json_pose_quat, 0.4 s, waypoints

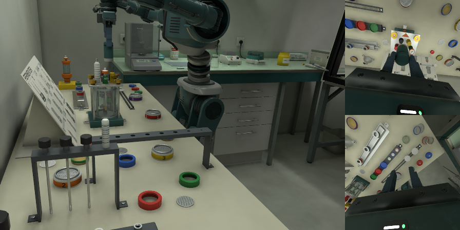R 359 -417 330, 0 0 -100, -53 -85 0, 34. L 417 86 333, 1 1 -100, 8 100 1, 37. Base. Camera 569 1323 449, -32 -89 -32, -95 32 5
{"right": {"position": [0.359, -0.417, 0.330], "rotation": [0.001, -0.961, 0.277, 0.002], "gripper": 0.034}, "left": {"position": [0.417, 0.086, 0.333], "rotation": [0.003, 0.042, 0.999, 0.004], "gripper": 0.037}, "base": [0.000, 0.000, 0.000]}

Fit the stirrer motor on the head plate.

{"left": {"position": [0.437, 0.098, 0.338], "rotation": [0.002, -0.001, 1.000, 0.004], "gripper": 0.000}}
